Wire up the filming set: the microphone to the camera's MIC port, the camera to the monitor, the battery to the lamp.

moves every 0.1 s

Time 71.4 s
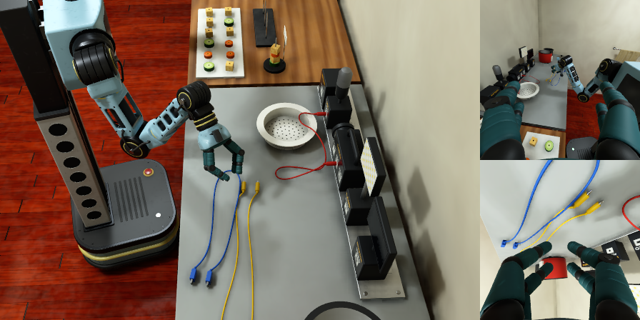C550 R492755442538572442587494550022t519481631i519519631m481519631r481481631e424773491 L469688597511522403402489487112t519566631i519434631m481434631r481566631e414735656

R475504428502527503500
R475504428502527503500
R475505428502527503500
R475506428503526502500
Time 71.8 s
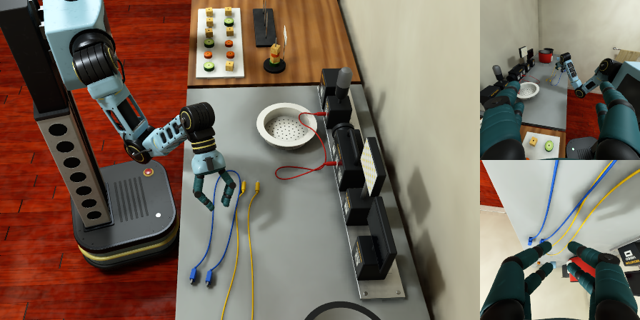C550 R484757419518574435597496523022t519481631i519519631m481519631r481481631e429770484 L469688596511522403402489487112t519566631i519434631m481434631r481566631e414735656

R475507428502526502500
R476509431502525502500
R478511434502524502500
R482512447502519502500
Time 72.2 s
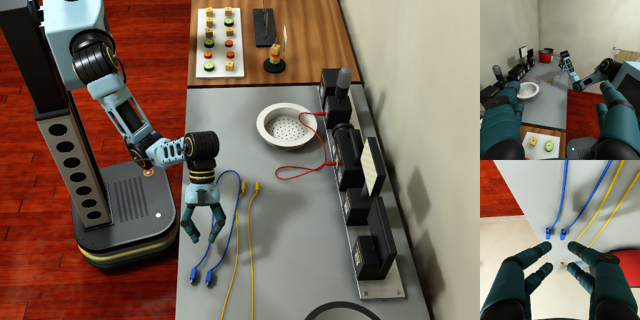C550 R477760397498576435600499496022t519481631i519519631m481519631r481481631e434764474 L469688596511522403402489487112t519566631i519434631m481434631r481566631e414735656

R486512461501513501500
R491510477
R495506488499504500500
R497503495
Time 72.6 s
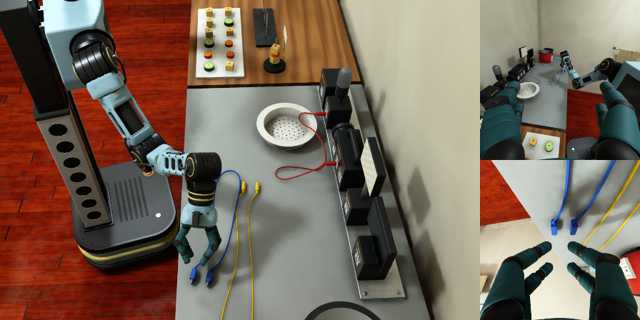C550 R473763387490577437599500485022t519481631i519519631m481519631r481481631e436761470 L469688596511522403402489487112t519566631i519434631m481434631r481566631e414735656

hold
R499500500500500500500
hold
hold
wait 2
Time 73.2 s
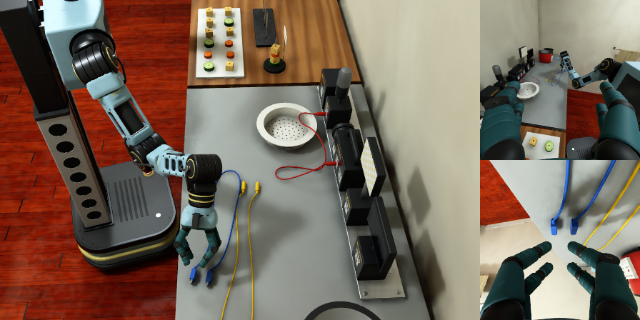C550 R473764387490577437599500484022t519481631i519519631m481519631r481481631e436761470 L469688596511522403402489487112t519566631i519434631m481434631r481566631e414735656

R498499501
R498499502
hold
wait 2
R503503498497501497500t500502500i500499500m500499500r500502500
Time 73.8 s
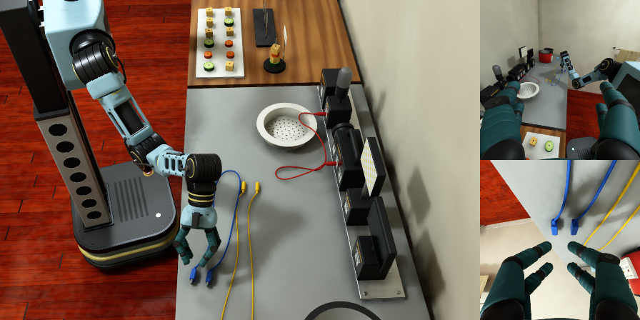C550 R473764387490577436599500484022t519481631i519519631m481519631r481481631e435762470 L469688596511522403402489487112t519566631i519434631m481434631r481566631e414735656

R507508494493502494500t500503499i500495499m500495499r500505499
R511516490488503490500t500512495i500482493m500482493r500518493
R513522487485503487500t500504499i500494499m500494499r500506499
R511523490486502488500t500510497i500486494m500486494r500514494
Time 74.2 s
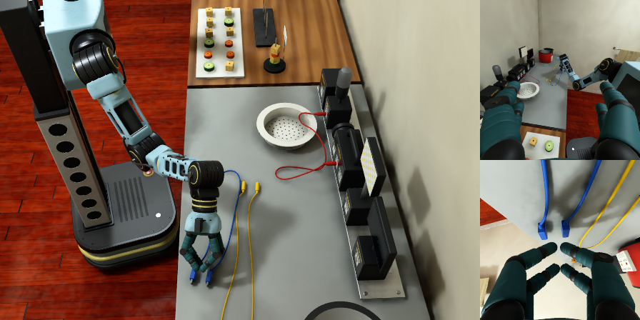C550 R477769384495569428598488482004t519488629i519508628m481508628r481492628e434764472 L469688596511522403402489487112t519566631i519434631m481434631r481566631e414735656

R505519494488501490500t500494503i500509504m500509504r500491504
R495511499493501497500
R487504502497500504500
R485499503501500512500r500495501
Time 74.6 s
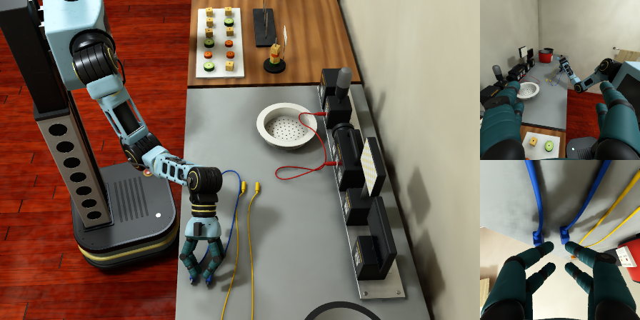C550 R476772383496564423597484482016t519484631i519516631m481516631r481484631e430767476 L469688596511522403402489487112t519566631i519434631m481434631r481566631e414735656

R485499503503500517500
R487501502504500520500i500501500m500501500
R488505502504500522500
R490508501505500524500
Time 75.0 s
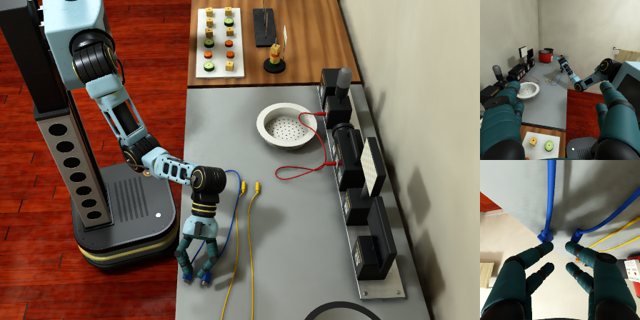C550 R471772384483564425598506482016t519483631i519515630m481517631r481483631e429766473 L469688597511522403401489487112t519566631i519434631m481434631r481566631e414735656

R491508501505500524500
R492506501504501523500i500503501
R492504502504501521500
R491503502503500515500i500502501
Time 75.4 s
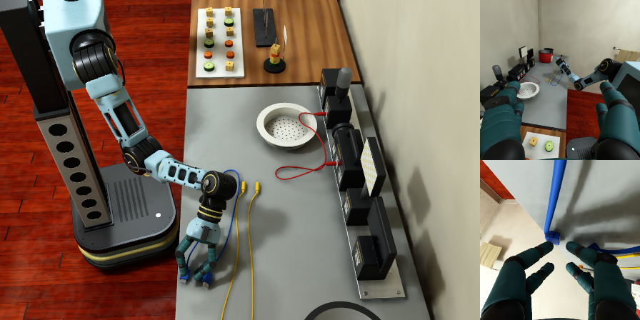C550 R469775384466561428594531482018t519483631i519517631m481517631r481483631e430764469 L469688596511522403402489487112t519566631i519434631m481434631r481566631e414735656

R491502502502500508500i500501500
R491502502500500497500
R491502502498500488500
R491502502496500482500
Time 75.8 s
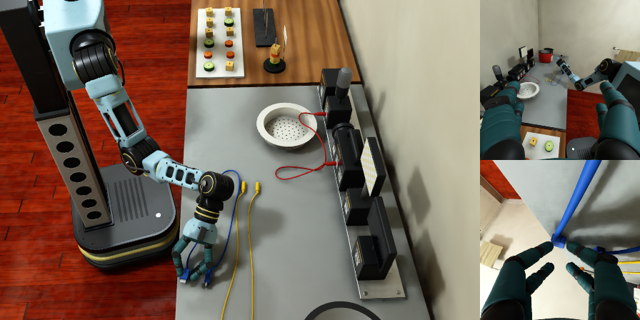C550 R466776384468562428594528483018t519483631i519517631m481517631r481483631e429765470 L469688596511522403402489487112t519566631i519434631m481434631r481566631e414735656

R491503502496500480500
R492503502496500479500
R494504501496500479500
R496504500497500484500
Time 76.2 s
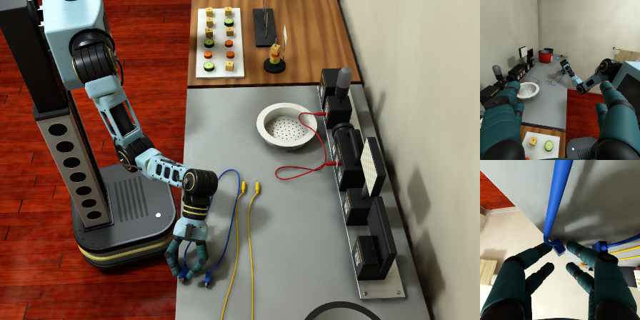C550 R465777385483564426598506482019t518482631i519517631m481517631r481483631e424769475 L469688597511522403401489487112t519566631i519434631m481434631r481566631e414735656

hold
Rt500501500
hold
R499501500
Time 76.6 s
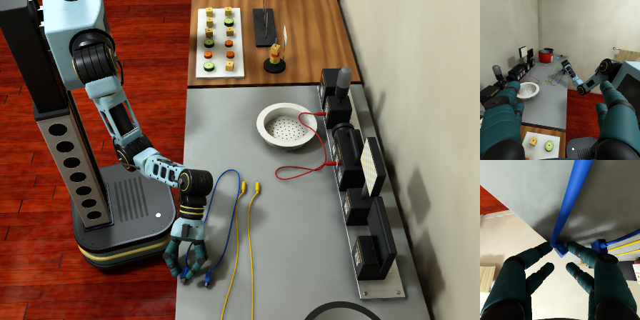C550 R464777385486564425598500482019t518483631i519517631m481517631r481483631e423770477 L469688597511522403401489487112t519566631i519434631m481434631r481566631e414735656

hold
hold
R499499500t501501500
R499497500
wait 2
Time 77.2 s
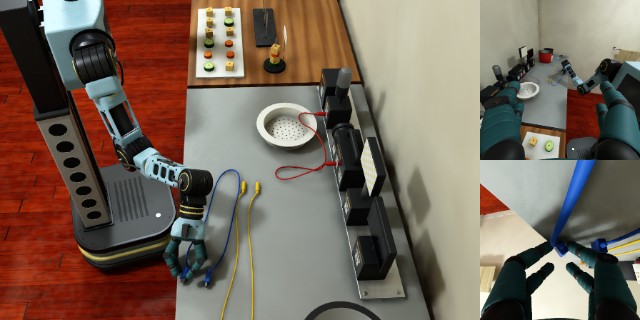C550 R464777385486565425598500482018t519483631i519517631m481517631r481483631e423770477 L469688596511522403402489487112t519566631i519434631m481434631r481566631e414735656

hold
hold
Rt500499500
hold
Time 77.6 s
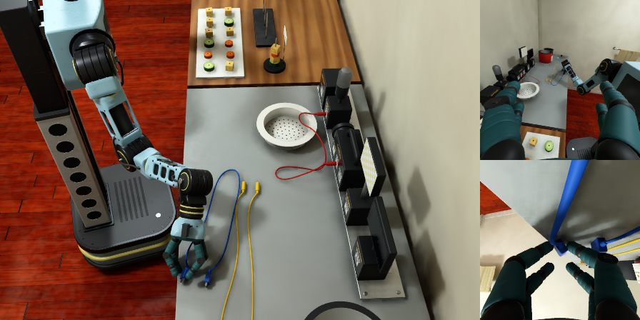C550 R464776385486564425598500482018t519483631i519517631m481517631r481483631e423770477 L469688596511522403402489487112t519566631i519434631m481434631r481566631e414735656

Rt500505500i500495500m500495500r500505500
hold
Rt500506500m500495500r500505500
Rt499500500i500501500m500495500r500505500
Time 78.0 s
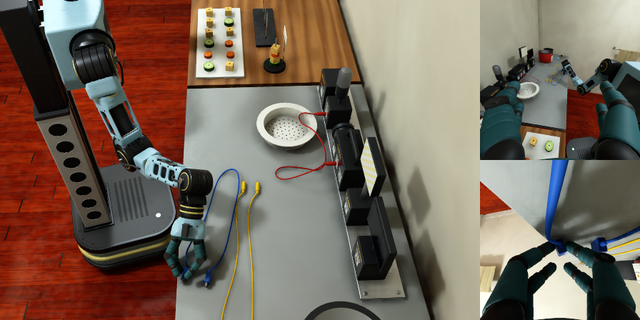C550 R464776385486564425598500482012t519487632i519515631m481513631r481487631e423770477 L469688596511522403402489487112t519566631i519434631m481434631r481566631e414735656

Rm500495500r500505500
R499499500m500495500r500505500
Ri500499500m500495500r500505500
Rt500502500m500499500r500501500
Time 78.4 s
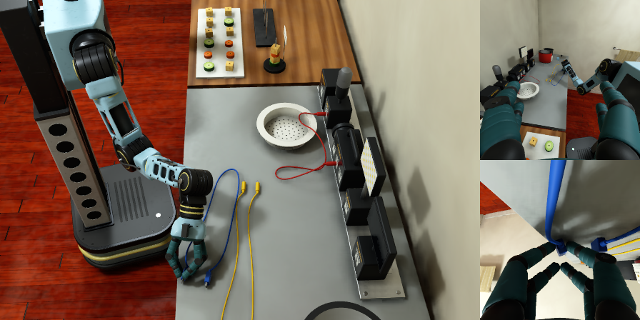C550 R464776385486564425598500482014t518486631i519516631m481507631r481493631e423770477 L469688596511522403402489487112t519566631i519434631m481434631r481566631e414735656

Rt500514494i500481492m500483491r500517491
Rt500525487i500465479m500468477r500532477
Rt500530481i500458468m500460465r500539466
Rt500528482
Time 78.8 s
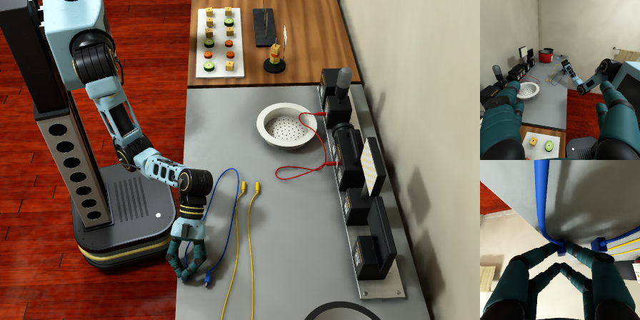C550 R464776385486564425598500482006t518491630i519512630m481505630r481495630e423770476 L469688596511522403402489487112t519566631i519434631m481434631r481566631e414735656

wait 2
Rt500515492i500476487m500478486r500522486
Rt500500501i500499500m500501500r500501500
Rt500498500i500502500m500502500r500498500
Rt500496500i500504500m500503500r500496500
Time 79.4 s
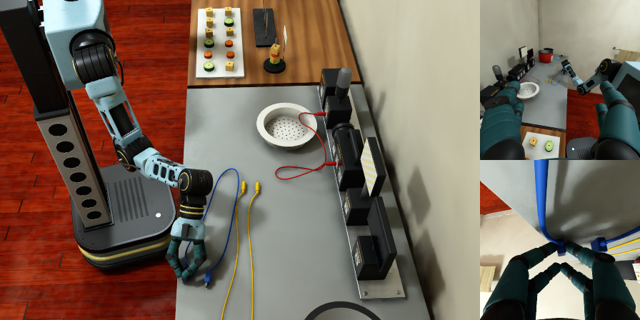C550 R464776385486564425598500482010t518489631i519514631m481507631r481494630e423770476 L469688596511522403402489487112t519566631i519434631m481434631r481566631e414735656

Rt500490500i500510500m500513500r500487500
Rt500485500i500514500m500515500r500484500
Rt501491500i500510500m500513500
Ri500504500m500508500r500492500
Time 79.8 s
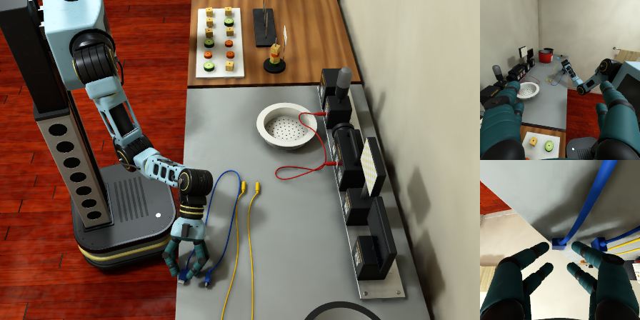C550 R464776385486564425598500482034t518476631i519526631m481520631r481480630e423770476 L469688596511522403402489487112t519566631i519434631m481434631r481566631e414735656

Ri500498500
hold
R499494501
R500486501502500499500
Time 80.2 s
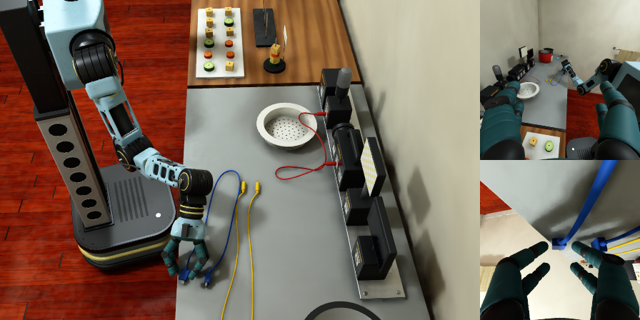C550 R464776385486564425598500482033t519476631i519524631m481524631r481476630e423770476 L469688596511522403402489487112t519566631i519434631m481434631r481566631e414735656

R504476503506500499500
R510467507511500498500
R514466509513500497500
R514472509512500497500
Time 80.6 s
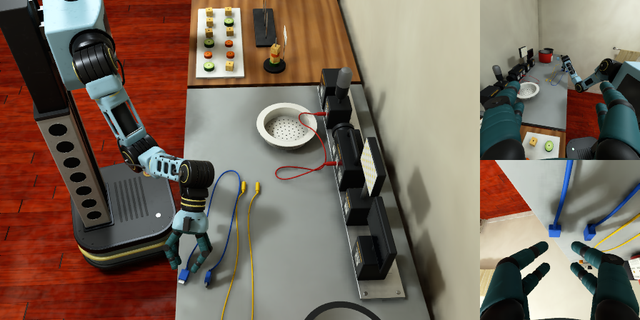C550 R467768386487571431598500482032t519476631i519524631m481524631r481476630e429766473 L469688596511522403402489487112t519566631i519434631m481434631r481566631e414735656

R511481507508501498500
R506490505505500499500
R503494503
hold
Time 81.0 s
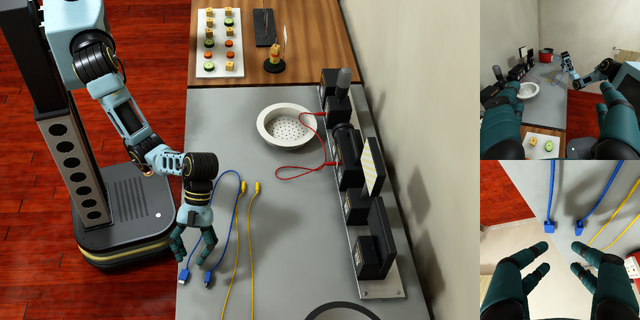C550 R470763388488576436598500482032t519476631i519524631m481524631r481476630e434763471 L469688596511522403402489487112t519566631i519434631m481434631r481566631e414735656

hold
hold
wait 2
R495504498498502500500
R490510495496503501500
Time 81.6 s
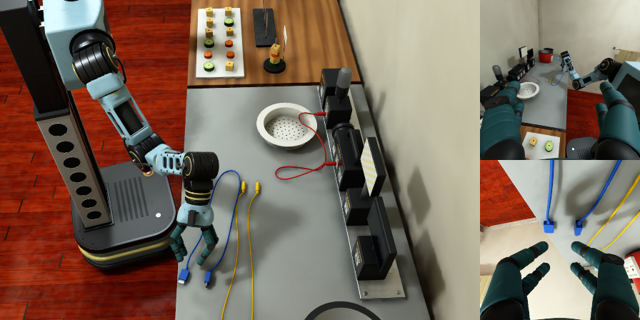C550 R470763388488576436598500481032t519476631i519524631m481524631r481476630e434763471 L469688596511522403402489487112t519566631i519434631m481434631r481566631e414735656

R485518491492505502500
R483524489490506503500
R484528490489507503500
R487529493490506503500
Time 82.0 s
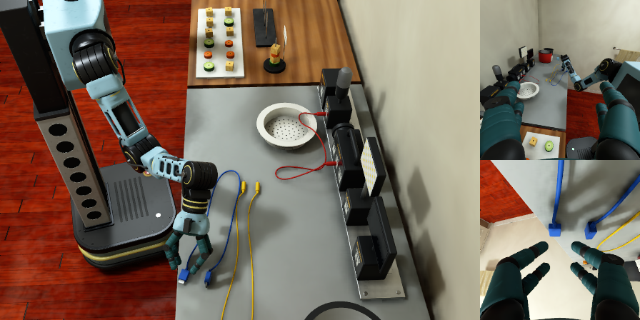C550 R466770385482570431597500475032t519476631i519524631m481524631r481476630e429766473 L469688596511522403402489487112t519566631i519434631m481434631r481566631e414735656

R491524496492505502500
R495518499
R497510500
R498505500
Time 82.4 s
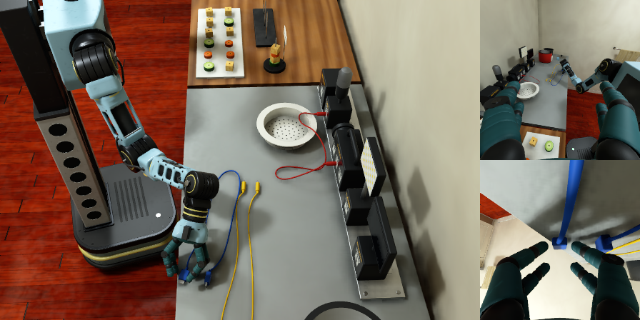C550 R464777384478564427596500471032t519476631i519524631m481524631r481476630e426768475 L469688596511522403402489487112t519566631i519434631m481434631r481566631e414735656

hold
hold
R499501500
hold
hold
R499500501
R499498501
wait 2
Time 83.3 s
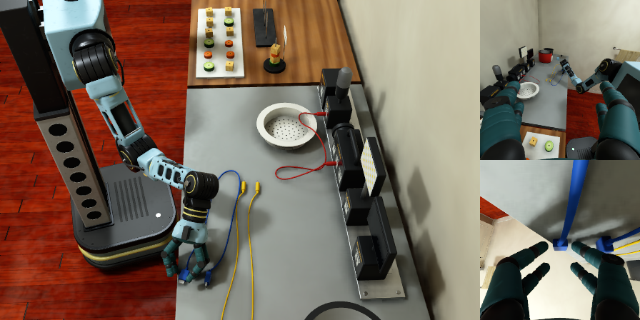C550 R464777384478564427596500471033t519476631i519524631m481524631r481476630e426768475 L469688596511522403402489487112t519566631i519434631m481434631r481566631e414735656

hold
Rt500504500i500495500m500496500r500504500
R499499501
Rt500504500i500495500m500496500
Rt500504500i500495500m500496500r500504500
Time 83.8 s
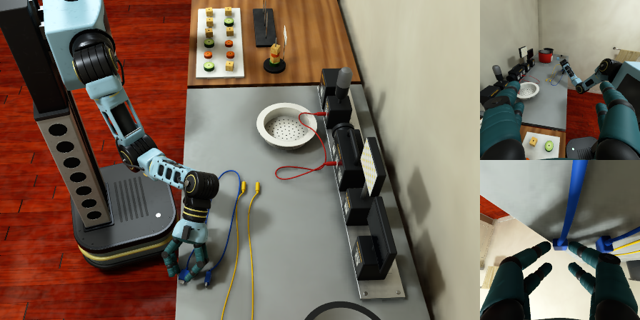C550 R464777384478564427596500471023t519480630i519519631m481520631r481480630e426768475 L469688596511522403402489487112t519566631i519434631m481434631r481566631e414735656

Ri500495500m500496500
Rt500504500i500495500m500496500r500503500
Rt500499500i500501500m500496500r500503500
Ri500501500m500496501r500503501
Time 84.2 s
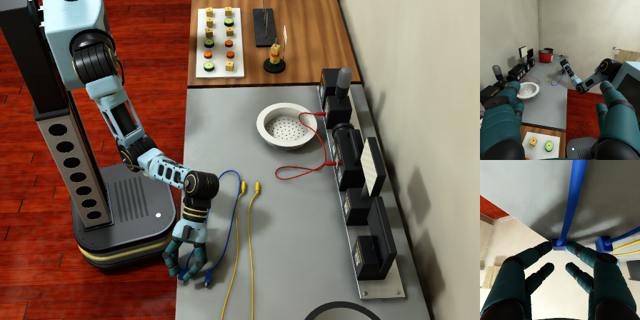C550 R464777384478564427596500471020t519481631i519518631m481516631r481483630e426768475 L469688596511522403402489487112t519566631i519434631m481434631r481566631e414735656

Rm500496500r500503500
Rm500495500r500504500
Rm500495500r500505500
Rt500499500m500495500
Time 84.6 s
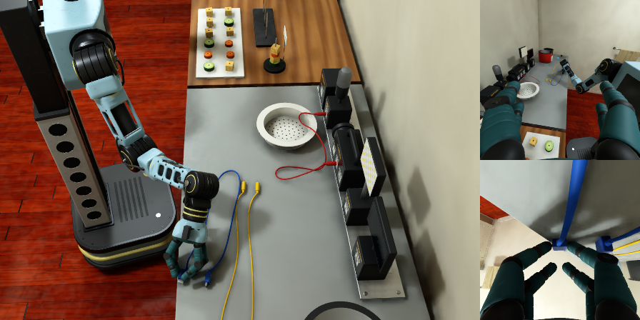C550 R464777384478564427596500471021t519481631i519518631m481510631r481488631e426768475 L469688596511522403402489487112t519566631i519434631m481434631r481566631e414735656

Rm500495500r500504501
Rm500495500r500504500
Rm500496500r500505500
Ri500499500m500499500
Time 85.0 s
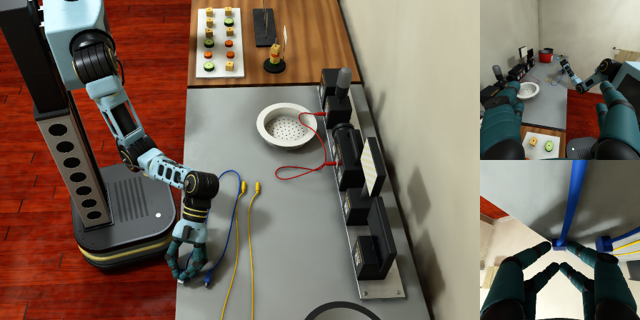C550 R464777384478564427596500471022t519480631i519518631m481506631r481492631e426768475 L469688596511522403402489487112t519566631i519434631m481434631r481566631e414735656

Rt500511496i500481492m500483490r500517491
Rt500504501i500495500m500498500r500504500
Rt500503500i500494498m500492497r500508497
Rt500515494i500477489m500476486r500525486
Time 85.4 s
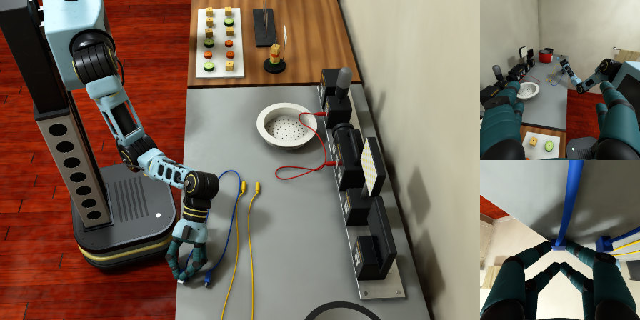C550 R464777384478564427596500471017t519482631i519515631m481505631r481494632e426768475 L469688596511522403402489487112t519566631i519434631m481434631r481566631e414735656

Rt500526485i500462474m500462469r500538469
Rt500528483i500459469m500459463r500541463
Rt500528484i500458468m500459463r500541463
Rt499526486i500457468
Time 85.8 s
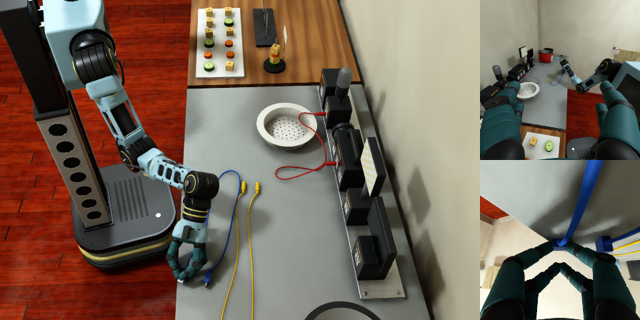C550 R464777384478564427596500471014t519484629i519514631m481504631r481495631e426768475 L469688596511522403402489487112t519566631i519434631m481434631r481566631e414735656

hold
hold
hold
hold
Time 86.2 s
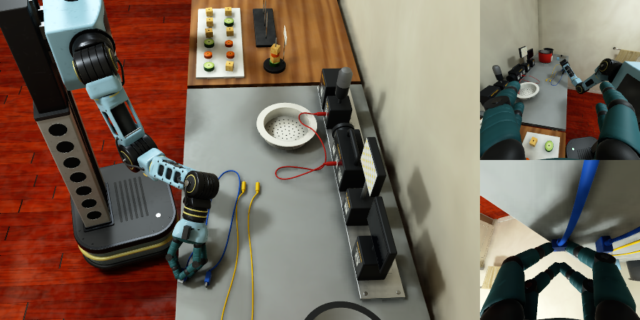C550 R464777384478564427596500471014t518484629i519514631m481504631r481495631e426768475 L469688596511522403402489487112t519566631i519434631m481434631r481566631e414735656

R500492502
R502484503500499500500
R508475508500495500500
R515471513500490500500
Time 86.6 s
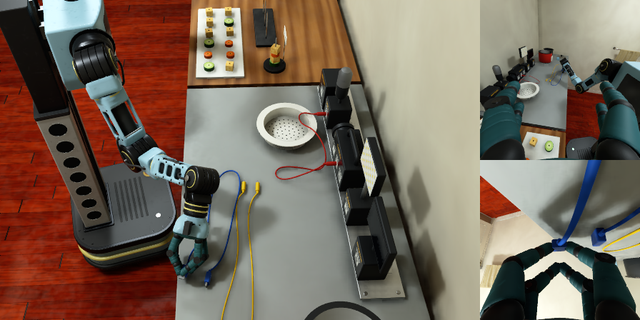C550 R465772385480564426597500474014t518484629i519514631m481504631r481495631e427768475 L469688596511522403402489487112t519566631i519434631m481434631r481566631e414735656

R522471520500484500500
R528472525500479500500
R533476529500476500500
R536479530500475500500
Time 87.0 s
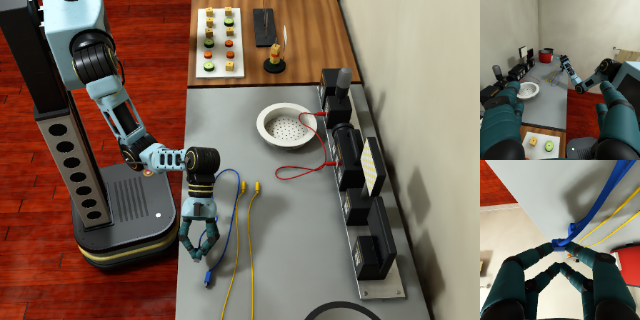C550 R475764393496565424600501496014t518484629i519514631m481504631r481495631e427768476 L469688596511522403402489487112t519566631i519434631m481434631r481566631e414735656

R537483531500475500500
R538485531499474500500
R538487532499474499500t501526486i499457467
R539489532500474499500
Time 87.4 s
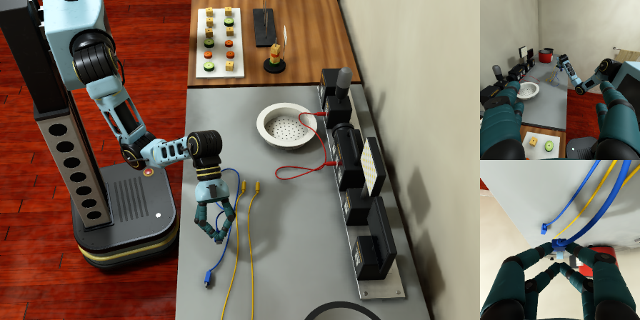C550 R488759403517564425597501523014t519484629i519514631m481504631r481495631e427769478 L469688596511522403402489487112t519566631i519434631m481434631r481566631e414735656

R539490532500475499500
R540491532500475500500
R539492532500474500500
R540493532500474500500
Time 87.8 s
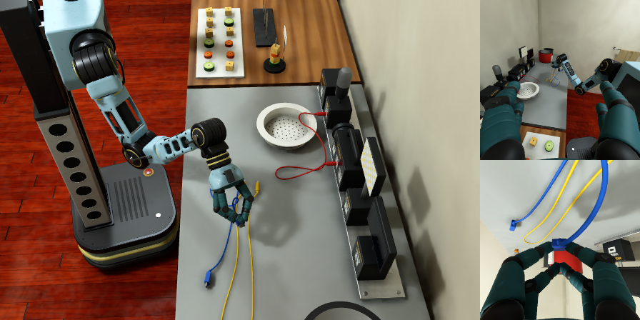C550 R501757413537565433587501548014t519484629i519514631m481504631r481495631e428768478 L469688596511522403402489487112t519566631i519434631m481434631r481566631e414735656

R540494532500474499500
R540495531500474499500
R540495531500474499500e510496500
R540496531500474499500
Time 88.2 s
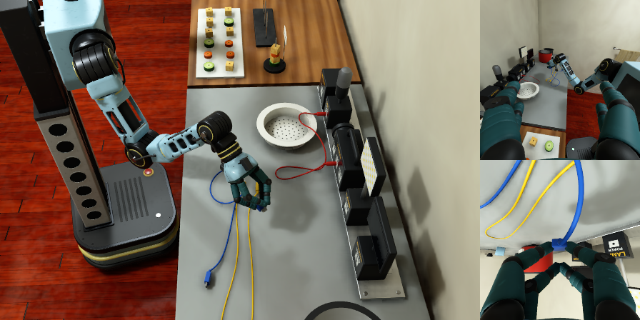C550 R514755423554565446571500571014t519484629i519514631m481504631r481495631e430767478 L469688596511522403402489487112t519566631i519434631m481434631r481566631e414735656

R540497531500474500500
R541497531500475500500
R541497531500475500500
R541497530500475499500
